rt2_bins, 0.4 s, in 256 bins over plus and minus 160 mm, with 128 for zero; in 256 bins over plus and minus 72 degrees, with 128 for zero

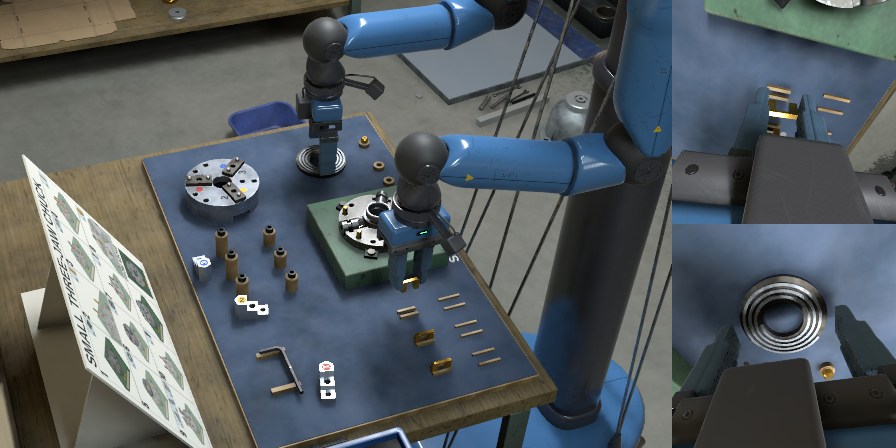R 363 -206 44, 0 0 -100, -18 -98 0, 94. L 362 166 77, 1 0 -100, -100 -5 -1, 29. Base. Camera 933 1249 1250, -29 -69 -66, -93 35 4

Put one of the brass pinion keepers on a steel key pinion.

0 128 128 128 128 128 128 0 107 60 147 128 128 166 254 128 128 128
